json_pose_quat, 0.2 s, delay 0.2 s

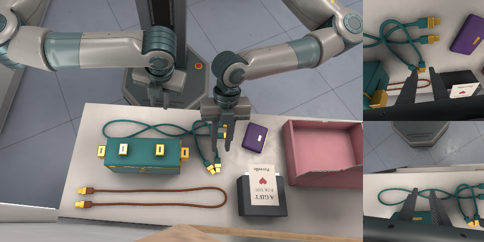R 517 72 916, 0 -8 -100, 19 98 -8, 29. L 628 266 868, 48 5 -88, -10 99 0, 29. Camera 849 167 1594, -38 -3 -93, -7 100 -1
{"right": {"position": [0.517, 0.072, 0.916], "rotation": [0.005, 0.094, 0.995, -0.041], "gripper": 0.029}, "left": {"position": [0.628, 0.266, 0.868], "rotation": [0.249, -0.050, 0.967, 0.012], "gripper": 0.029}}

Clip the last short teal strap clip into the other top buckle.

{"right": {"position": [0.517, 0.067, 0.919], "rotation": [0.015, 0.073, 0.996, -0.044]}, "left": {"position": [0.629, 0.265, 0.865], "rotation": [0.257, -0.033, 0.966, 0.006]}}
